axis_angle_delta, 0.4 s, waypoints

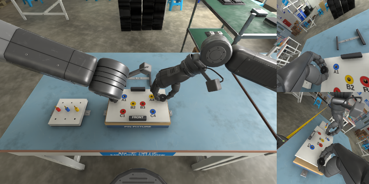R 419 -96 897, 0 -1 -100, 8 100 -1, 20, tips 14 30 124, 23 65 125, 5 64 125, -10 41 59, -21 40 53. L 419 97 897, 0 0 -100, -87 -49 0, 21, tips 16 -29 124, 24 -64 125, 6 -65 125, -10 -40 60, -21 -40 55. Base. Head 0 44. Camera 141 -2 1280, 62 0 -79, 0 -100 0

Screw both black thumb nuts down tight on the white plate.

right position: 0.0 0.1 0.0; rotation: 0.00 0.00 -1.00 43.9; gripper: 0.5; thumb: 0.5 3.5 -1.6; index: -0.2 -1.7 -0.6; middle: 0.0 -1.6 -0.7; ring: -0.1 0.1 -0.2; little: 0.0 0.1 -0.2
left position: 0.0 0.0 0.0; rotation: 0.00 -0.01 -1.00 43.8; gripper: 0.5; thumb: 0.2 -3.2 -1.3; index: -0.3 1.6 -0.5; middle: 0.0 1.5 -0.6; ring: 0.0 -0.1 -0.3; little: 0.0 -0.1 -0.3
base: 0.0 -0.1 0.0
